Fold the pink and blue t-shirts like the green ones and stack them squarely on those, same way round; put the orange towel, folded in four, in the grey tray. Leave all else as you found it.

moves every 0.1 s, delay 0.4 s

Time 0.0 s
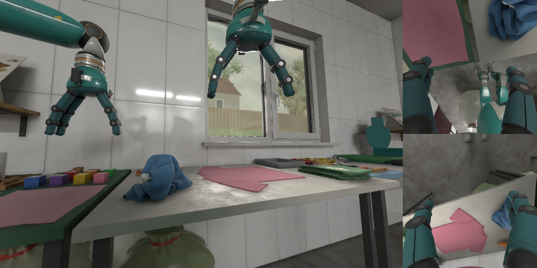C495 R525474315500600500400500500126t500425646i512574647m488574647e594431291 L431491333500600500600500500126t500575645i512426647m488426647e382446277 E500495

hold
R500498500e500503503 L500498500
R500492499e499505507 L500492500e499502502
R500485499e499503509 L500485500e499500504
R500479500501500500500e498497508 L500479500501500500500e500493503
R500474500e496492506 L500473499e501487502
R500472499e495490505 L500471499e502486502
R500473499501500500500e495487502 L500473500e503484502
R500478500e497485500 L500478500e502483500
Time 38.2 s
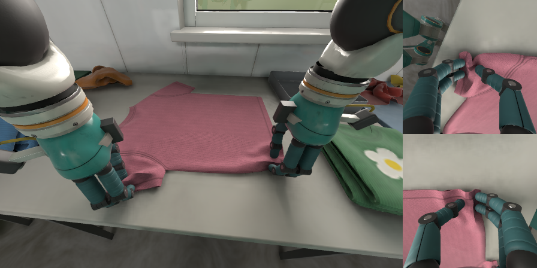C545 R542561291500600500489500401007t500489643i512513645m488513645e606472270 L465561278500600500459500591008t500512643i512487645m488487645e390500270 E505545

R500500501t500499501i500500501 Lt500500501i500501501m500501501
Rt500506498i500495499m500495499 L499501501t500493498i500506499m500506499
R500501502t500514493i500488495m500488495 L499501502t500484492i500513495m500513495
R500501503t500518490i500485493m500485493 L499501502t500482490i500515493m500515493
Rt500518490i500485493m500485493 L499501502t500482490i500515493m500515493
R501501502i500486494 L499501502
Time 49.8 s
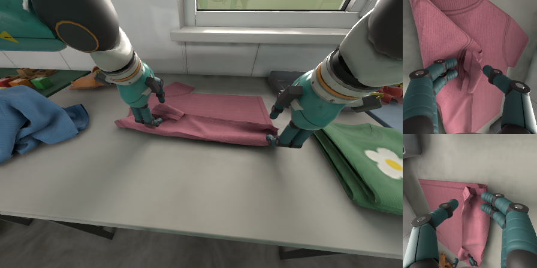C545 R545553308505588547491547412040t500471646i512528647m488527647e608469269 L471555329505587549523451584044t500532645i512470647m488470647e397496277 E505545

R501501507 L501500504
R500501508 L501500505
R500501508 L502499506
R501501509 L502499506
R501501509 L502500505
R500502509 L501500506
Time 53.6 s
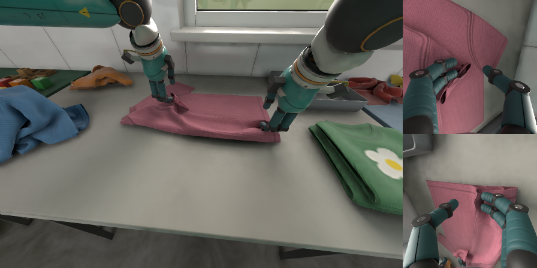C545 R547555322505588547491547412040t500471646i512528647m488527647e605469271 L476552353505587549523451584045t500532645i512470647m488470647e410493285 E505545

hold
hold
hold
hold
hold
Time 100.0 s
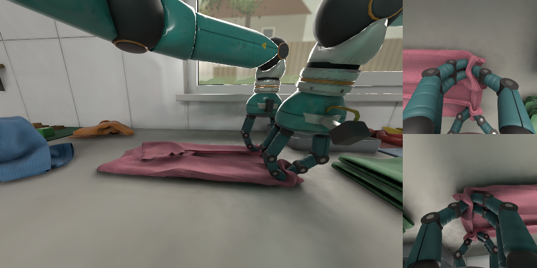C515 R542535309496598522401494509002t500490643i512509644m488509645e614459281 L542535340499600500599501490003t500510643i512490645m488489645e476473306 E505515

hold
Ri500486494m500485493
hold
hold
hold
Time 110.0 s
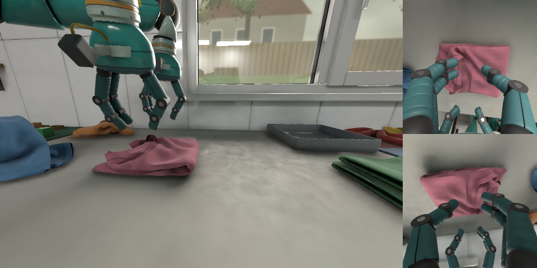C515 R471512317492594533401490507040t500471645i512528647m488527647e549447300 L474512347489599500599511490040t500529646i512472647m488472647e416463309 E505515

R497510509506495512500 L497509499500500513500e519488503
R497511507505496510500 L496509499500500511500e517492503
R497512505503498506500 L496511500500500507500e510498502
R496513503 L496511500
R496514502 L496511500
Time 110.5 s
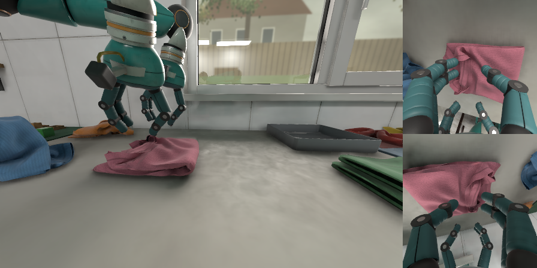C515 R469517322472587541404471497040t500471645i512528647m488527647e559454302 L472516346468595500594532489040t500529646i512472647m488472647e425457311 E505515

R496513501 L495511500
R494512501 L494511501
R492510501 L493509501
R489506501 L489506501
R487502501 L487503502
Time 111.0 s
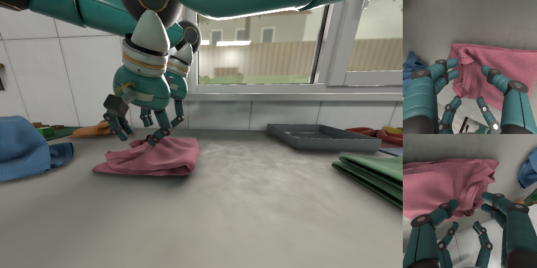C515 R468523324467584543406466494040t500471645i512528647m488527647e560459303 L470522346462593500592538489040t500529646i512472647m488472647e426457311 E505515

R486501501 L486501502
R486501501e487499499 L486501501
R486500501e484497498 L485501502
R486500501e485499498 L486501502
R486501500 L486501502
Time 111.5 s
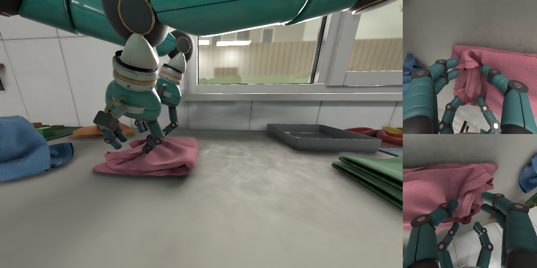C515 R462527324467584543406466494040t500471645i512528647m488527647e554462303 L465525347462593500592537489040t500529646i512472647m488472647e422459310 E505515

R486502500 L486503502
R486501500 L486502502
R485502499 L486503502
R486502500 L486503502
R487502500 L486503502
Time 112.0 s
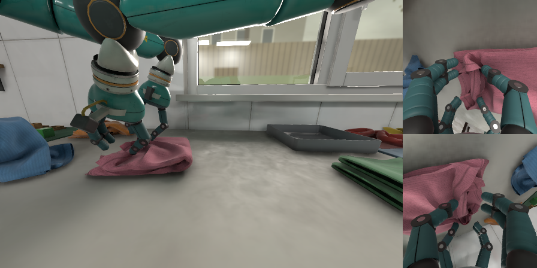C515 R455527325467584543406466494040t500471645i512528647m488527647e546463302 L457526348462593500592537489040t500529646i512472647m488472647e416459308 E505515

R488502500 L488503502
R489502500 L489502502
R492501500 L493502501
R495500500 L496501500
R498500500 L498500500
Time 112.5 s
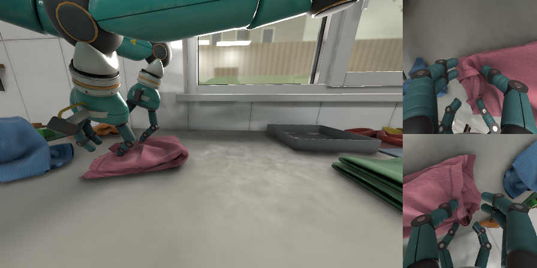C515 R447528324467584543406466494040t500471645i512528647m488527647e539464300 L450527349462593500592537489040t500529646i512472647m488472647e411459307 E505515

L499500500
hold
hold
hold
hold
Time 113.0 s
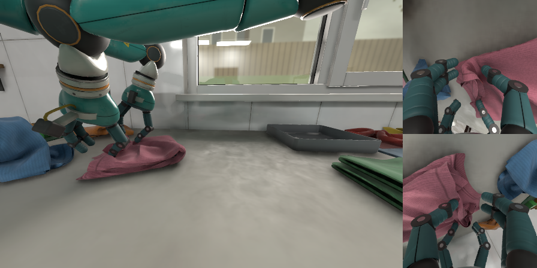C515 R444529325467584543406466494040t500471645i512528647m488527647e536465300 L447528350462593500592537489040t500529646i512472647m488472647e409459306 E505515

hold
R501496499 L501496500t500500499
R503492499 L502492500
R505484498 L504484500
R508477497 L505477500
R515474496499499497500 L507474501500499498500t500500501
R522476495498498494500e516478501 L509476502500498495500
R528481495497498492500e516477500 L510481503500497493500
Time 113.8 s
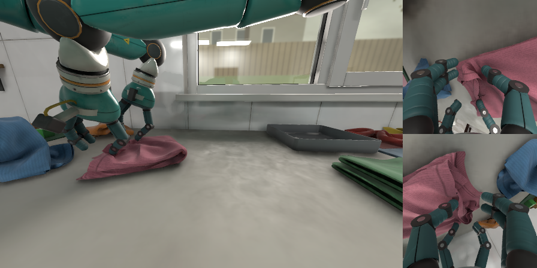C515 R446524324467584543406466494040t500471645i512528647m488527647e538463300 L448523350463593500592537489040t500529645i512472647m488472647e410458306 E505515

R532485495497498490500 L510486503500496492500
R533486495496498490500 L511487504501496491500
R534489495496497489500 L510490503501496491500
R533487496496497489500 L510487504501495491500
R533487495496498489500 L510488504501495491500
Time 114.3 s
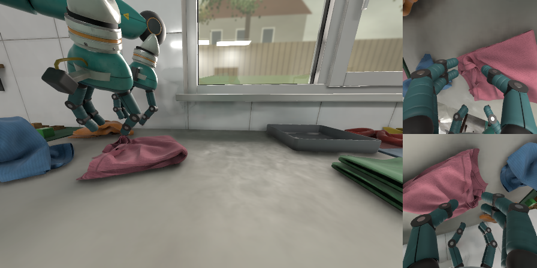C515 R460514321476589538403478492040t500471645i512528647m488527647e546453300 L453513351473596499596527494040t500529646i512472647m488472647e410454305 E505515

R533487495496498489500 L511488504501496490500
R533488495496497490500 L510488504501496491500
R529489496496498491500 L509489503500496492500
R525490496497498492500e510488496 L508490503500497493500
R518493498498499494500 L505494502500498495500
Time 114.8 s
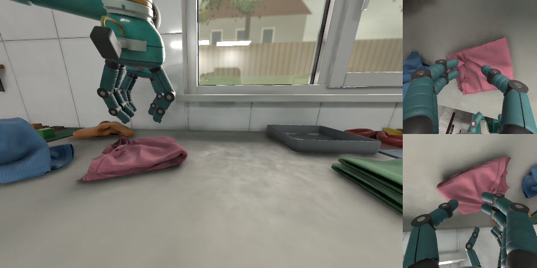C515 R477507318491595531401495488040t500471645i512528647m488527647e556446300 L459507353489599499599511502040t500529646i512472647m488472647e409453304 E505515

R511496499498499496500 L503496501501499497500
R505498499 L502498500501499498500
R501500499500500499500 L501500500
hold
L500500500
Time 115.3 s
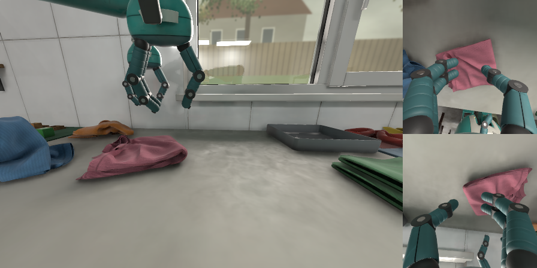C515 R489502316502597526401506485040t500471645i512528647m488527647e562441298 L462502354500600500600500507040t500529646i512472647m488472647e408452304 E505515

R500500501m500501500
R500502502499499500500 L501502500499499501500
R500504504499498501500t500499500i500502500m500502500 L502505501499498501500t500501500i500499500m500499500
R499509507498496503500 L505509502499495502500
R499513510497494504500t500498500i500503500m500502500 L508513503499493503500t500503500i500497500m500497500
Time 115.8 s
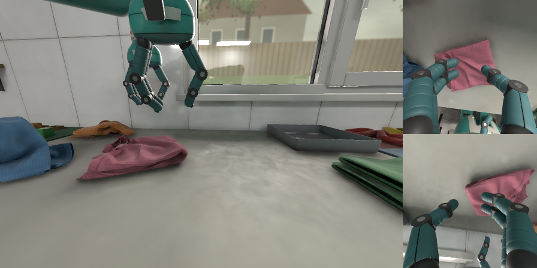C515 R489502316503597526401507485040t500471645i512528647m488528647e561441298 L463502354500600500600500508040t500529646i512472647m488472647e408452304 E505515

R499516512496492504500t500498500 L510516504498491503500i500498500
R498517514496492504500t500497500i500502500m500503500 L511518504498490503500t500503500i500497500m500497500
R498518515496491505500m500502500 L510519504499490504500e516505507
R498518515496491505500t500497500i500502500m500503500 L511519504499490504500t500502500i500497500m500498500e518505507
R499518514496491505500i500502500 L511518505498489504500t500502500m500498500e520506507
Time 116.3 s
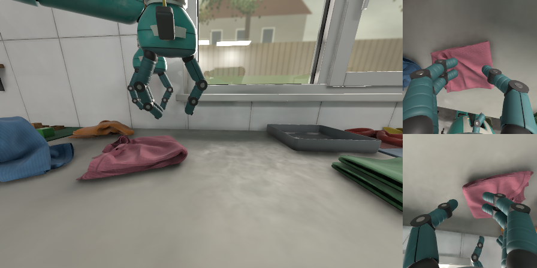C515 R488509321495598520403500474045t500469645i512531647m488530647e565447300 L466509355496600496598505520045t500531646i512470647m488470647e413454306 E505515

R498518514496491505500t500498500i500503500m500502500 L511518505498490503500t500502500i500498500m500498500
R498522511496493504500i500502500 L509522503498492503500
R498521509498495503500 L506522502499493502500
R499522505499497502500 L503522501
R500522502 L502522501
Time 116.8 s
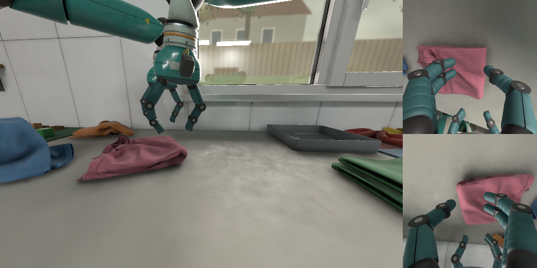C515 R487519328484598510409489459051t500466645i512533647m488533647e568457302 L472519357490599491592512537050t500534646i512467647m488467647e423458310 E505515

R500521500 L501521500
R500518499e499508501 L500518500
R500512500e501502500 L499513500
R500507500 L500507500
R500503500 L501502500
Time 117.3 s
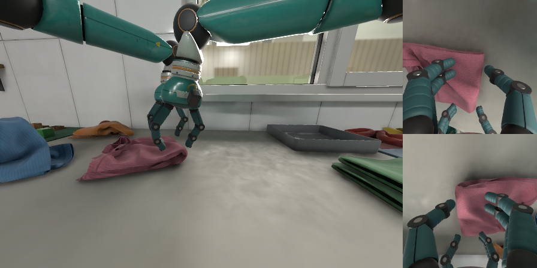C515 R487531330481598508411487456051t500465645i512534647m488533646e568466302 L474531358489599490590514542051t500535646i512467647m488467647e426464312 E505515

L500502499
Li500499500
hold
Lm500499500
Rt500501500i500498500m500498500 Lt500498500i500501500m500502500
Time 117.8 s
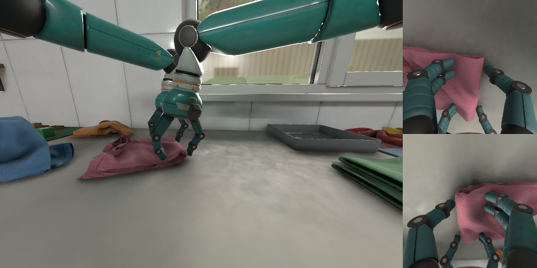C515 R487533330481598508411487456050t500466645i512533647m488533647e568467303 L474533358489599490590514541050t500534646i512466647m488467647e426466312 E505515

Rt500503500 Lt500497500i500502500
Rt500501500i500499500m500499500 Lt500499500i500501500m500501500
Rt500503500i500498500m500498500 Lt500497500i500502500m500502500
Rt500510498i500491499m500492499 L500501500t500491498i500507499m500507499
Rt500518495i500486497m500486497 Lt500499500i500501500m500501500
Rt500518495i500485497m500485497 Lt500495499i500504499m500504499
Rt500512497i500488498m500489498 Lt500492498i500507499m500507499
Rt500503501i500494500m500495500 Lt500487497i500510498m500510498
Rt500498502i500499501m500499501 Lt500483495i500514497m500515497
Rt500493503i500504502m500504502 Li500512497
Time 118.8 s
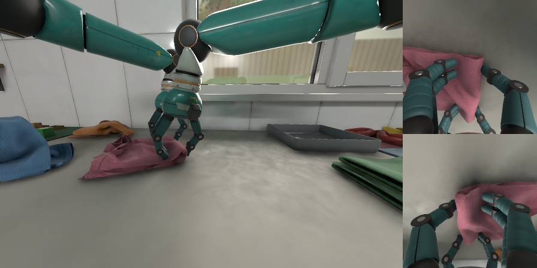C515 R487533330481598508411487456022t500482642i512521645m488520644e568467303 L473533358489599490590514541041t500528645i512470646m488470646e426466312 E505515

Rt500490503i500507502m500508502 Lt500495499i500506499m500507499
Rt500490503i500507502m500508502 Lt500501502i500502501m500502501
Ri500507501 Lt500503503i500499502m500499501
Lt500503502m500499501
Rt500499500i500504500m500501500 Lt500502502i500499501m500499501
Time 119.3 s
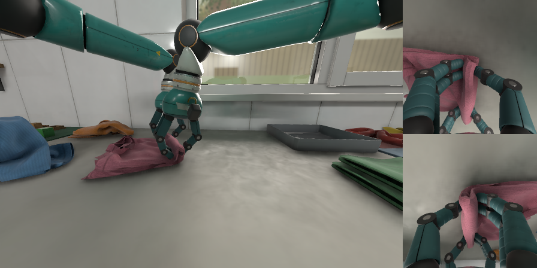C515 R487533330481598508411487456023t500480644i512520646m488519646e568467303 L474533358489599490590514541010t500511641i512484643m488484644e426466312 E505515

Rt500502500i500499500m500498500 Lt500502501
Rt500504499i500497499m500497499 Lt500502501i500499501m500499501
Rt500508498i500493499m500494499 L500501500t500505501i500497501m500497501
Rt500511497i500491498m500492498 Lt500507501i500495501m500495501
Rt500507498i500493499 Lt500507501m500495501
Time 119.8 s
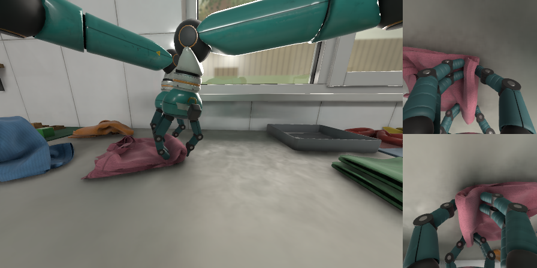C515 R487533330481598508411487456033t500475646i512526647m488524647e568467303 L474533358489599490590514541016t500516644i512483645m488483646e426466312 E505515

Rm500497499 Li500495500m500495500
Rt500500501m500499500 Lt500499500i500499500m500498500
Rt500499501i500500501 Lt500498500i500500501
Rt500497502i500501501m500502501 Li500500501
Rt500499501m500501501 Lt500498499m500501500
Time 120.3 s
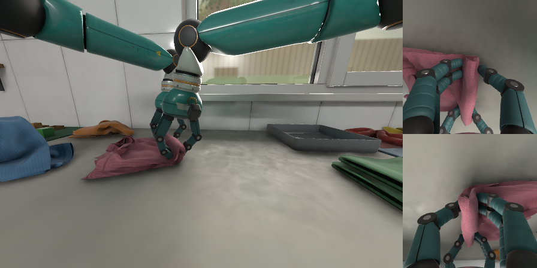C515 R487533330481598508411487456016t500484643i512517645m488517645e568467303 L474533358489599490590514542028t500524646i512478646m488478646e426466312 E505515

Rt500503499i500497499m500498500 Lt500492497i500505498m500506499
Rt500505498i500496499m500496499 Lt500485495i500511497m500511497
Ri500496499 Lt500483493i500514495m500514495
Rt500507497i500494498m500494498 Lt500482492i500515494m500515494
Rt500509497i500492498m500493498 Li500513496m500513496
Rt500515493i500487495m500488495 L500501501t500484493i500514495m500515495
Rt500518491i500485494m500485494 Lt500484492i500515494
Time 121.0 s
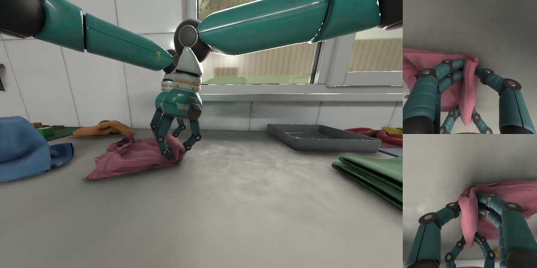C515 R487533330481598508411487456012t500486643i512515645m488515645e568467303 L474533358489599490590514541006t500510641i512486644m488486644e426466312 E505515

R500501500t500518491i500485494m500485494 Lt500483492i500515494m500516494
Rm500485494 Lt500483491i500516494
Rm500484494
Rt500518491i500485494 Lm500517493
Lt500482491
Rt500519490m500484493 Li500516493
Rm500483493
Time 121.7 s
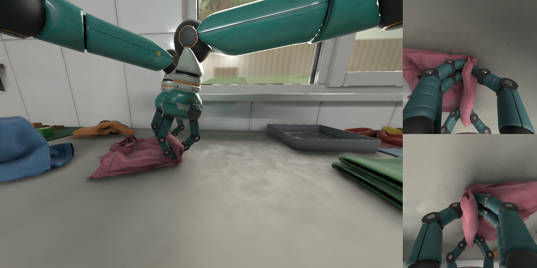C515 R487533330481598508411487456003t500491643i512510645m488511645e568467303 L474534358489599490590514541004t500509643i512487645m488487645e426466312 E505515

Ri500484493 Li500517493
hold
Rt500520489 L500502500t500481490
hold
R499499500 L499500500
R498497499 L498497499
R495492498500500499500 L495492498500500499500
R492486497499500498500 L492487497m500518493
R490482495499500497500 L490482496499499498500
R489480494499501497500 L489479495499499497500
R488478494499501497500 L488477494500500497500i500518492m500518492
R488478494499500497500 L488478494499500497500
R488478494499500497500 L489478495499500497500
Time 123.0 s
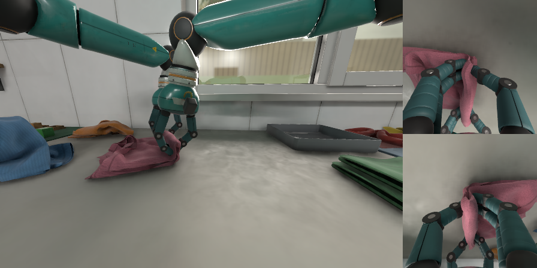C515 R484528329484598507411488456003t500491643i512510645m488511645e564464303 L471528357491599490590512542004t500509643i512487645m488488646e422463311 E505515

R489478494499501497500 L489477495499499497500
R490478494499501497500 L489477494500499498500
R491477494500500497500e487482496 L491477493500500498500t500480489
R492477493 L492477493500500498500
R493476493501500498500 L492476493501500498500e488487491
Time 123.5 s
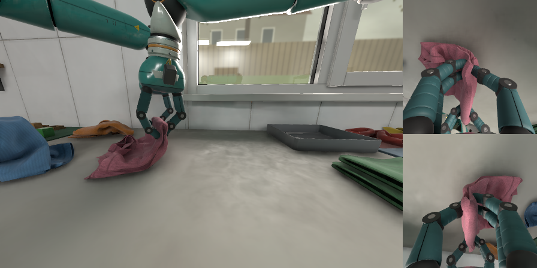C515 R478517326488599506410492457003t500491643i512510645m488511645e556457302 L465517354496599489590508542004t500509643i512488645m488488646e413458307 E505515

R493476493501500497500 L493476494501500498500e489486491
R493476493501500497500 L493476494501500498500
R494479494501500498500 L493478494500500498500
R494481494501500498500 L495480494500500498500
R495486496 L496486496
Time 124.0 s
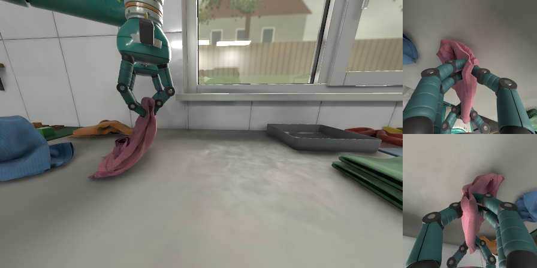C515 R474504322493600506410496458003t500491643i512510645m488511645e549448300 L460504350500600490590504543004t500509643i512488645m488488646e406451303 E505515

R497491497 L497491498500500499500
R499495499 L499496499
R500498500 L500498500
hold
hold
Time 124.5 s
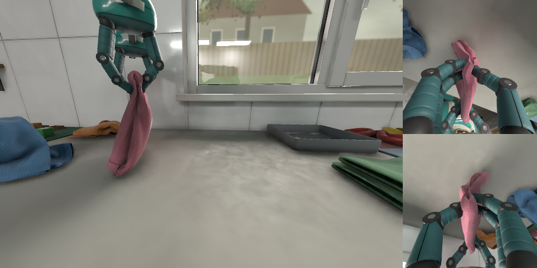C515 R471495319496600508409500458003t500491643i512510645m488511645e545443298 L457495347503600491590501543004t500509643i512488645m488488646e403448300 E505515

hold
hold
R500499500 L500498500
R500493500501500500500e499504502 L500492500501500500500e499499499
R500484499e498504502 L500484500e500495499
R500477499501500500500e496499500 L500477499501500500500e501490499
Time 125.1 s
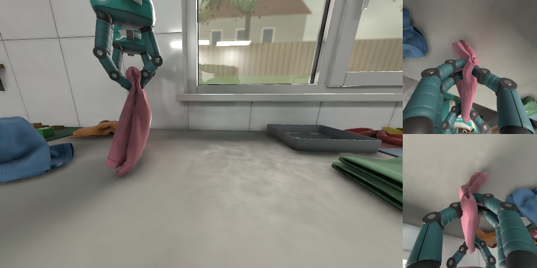C515 R470494319496600508409500458003t500491643i512510645m488511645e545443298 L457494347504600491591500543004t500509643i512488645m488488646e403448300 E505515

R500472500e495494497 L500471499501500500500e503485498
R500471500501500500500e495488495 L500471500e504480497
R500475499e496485494 L500475500e504479496
R500480499e496485493 L500479499500500500500e504481496
R500480500501500499500e496485492 L500480499501500500500e504480495
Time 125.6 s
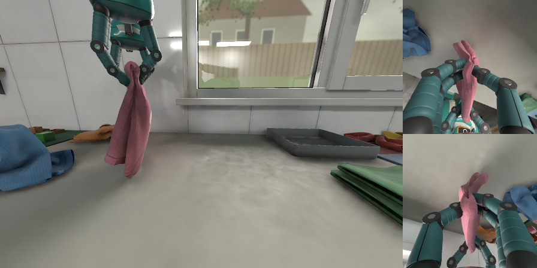C515 R470491318496600509409500457003t500491643i512510645m488511645e543451296 L457490346504600493591499542004t500509643i512488645m488488646e403452298 E505515

R499480500e496483491 L500480500e504478493
R499483499e497486490 L500483500e506481494
R500482500e497486489 L500482500e507481493
R500483500e496487487 L500483500e509481492
R500488500499500500500e495490485 L500489500499500500500e511483491
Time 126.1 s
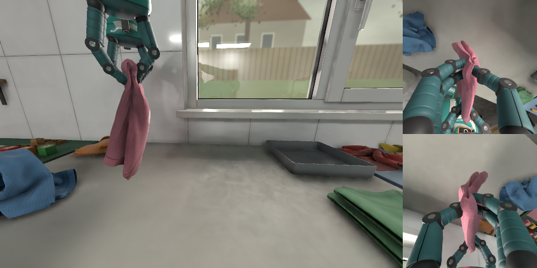C515 R470492316497599510410502457003t500491643i512510645m488511645e541455291 L457492344504600494591499542004t500509643i512488645m488488646e406453294 E505515

R500494501e494493483 L500495501e514487491
R500503502498500501500e495504490 L500505502498500500500
R500505502e497508498 L500507502
hold
L500495501
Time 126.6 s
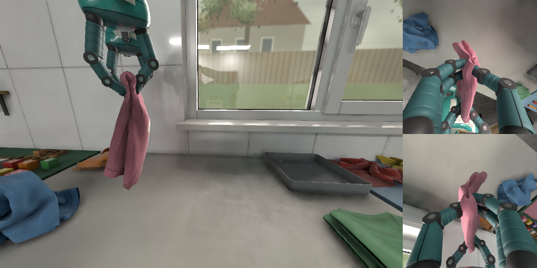C515 R470501315497599510410501457003t500491643i512510645m488511645e538464282 L457500343504600493591499542004t500509643i512488645m488488646e411459289 E505515

hold
hold
R500500500
hold
hold
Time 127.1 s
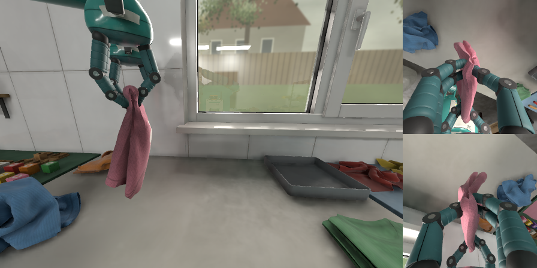C515 R470502315496600508410500457003t500491643i512510645m488511645e537466282 L457502343504600492591500542004t500509643i512488645m488488646e412460289 E505515

hold
hold
hold
hold
hold
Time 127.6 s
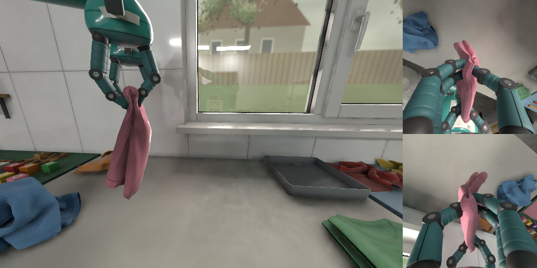C515 R470502315496600508410500457003t500491643i512510645m488511645e537466282 L457502343504600492591500542004t500509643i512488645m488488646e412460289 E505515

hold
hold
hold
hold
hold
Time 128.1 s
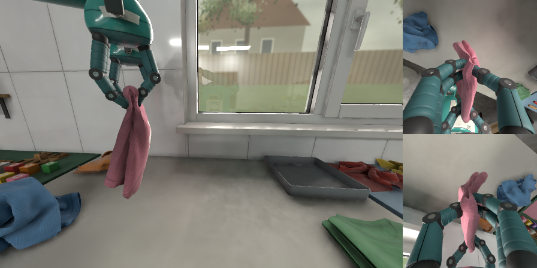C515 R470502315496600508410500457003t500491643i512510645m488511645e537466282 L457502343504600492591500542004t500509643i512488645m488488646e412460289 E505515

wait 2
R503499500500499499500 L501499500500499500500
R506499501500498499500e506494501 L503499499500497500500
R511499502501495498500e512491502 L506499498501495499500
R516499502502492498500e516494503 L509499498502493497500
R520499503502490498500e519498504 L511500498502490497500
R522499504502490497500e521495503 L512499498502489497500
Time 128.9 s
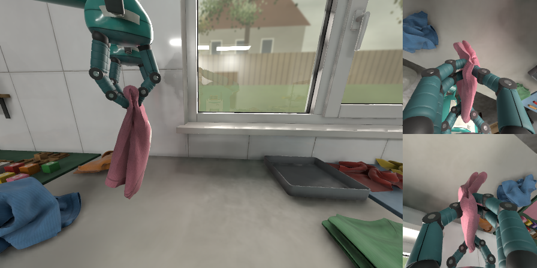C515 R471502315497600508410501456003t500491643i512510645m488511645e538465282 L457502343504600492590500544004t500509643i512488645m488488646e412460289 E505515

R524500504502489496500e523491502 L513500498502489496500
R524499504503489497500e523492501 L513499497502488496500
R523499504503489497500 L513499496502488497500
R522499505503489497500 L514499496502489497500
R523500506503488497500 L514500497503489497500
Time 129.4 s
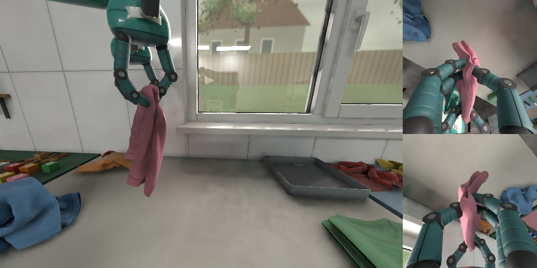C515 R482502317500599512420507441003t500491643i512510645m488511645e549462283 L464501342511599497580493559003t500509643i512488645m488488646e410460288 E505515

R523500506503488498500 L514499497503489497500
R522499505503489498500 L514499496503489497500
R522499505503489498500 L515499496503489497500
R522499505503489498500 L515499495503489497500
R522499506503489498500 L516499495503489497500
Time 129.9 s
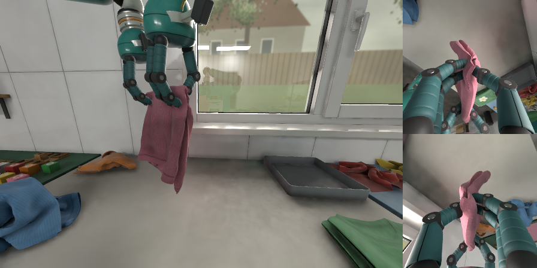C515 R495502320502598518435514425003t500491643i512510645m488511645e561462283 L471501340516599504565486574003t500509643i512489645m488489645e409461288 E505515

R522499506504489498500 L515499496503489497500
R522499506504488498500 L516500495503489497500
R521499506504488498500 L516500495503488498500
R521499506504489499500 L516499495503488498500
R521499506504489499500 L516499495504489498500
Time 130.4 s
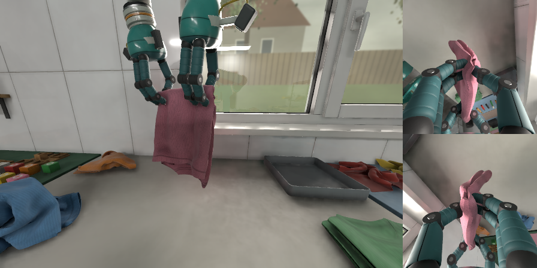C515 R505501323501597523450520416002t500491643i512510645m488511645e573463282 L479501338519597513549479584003t500509643i512489645m488489645e409461287 E505515

R521499507504489499500 L517499494504489498500
R520500507503489499500 L517499494504489499500
R519500506503489500500 L517500495503489499500
R518499506504490500500 L515500496503490499500
R516499505504491500500 L513499496503492499500
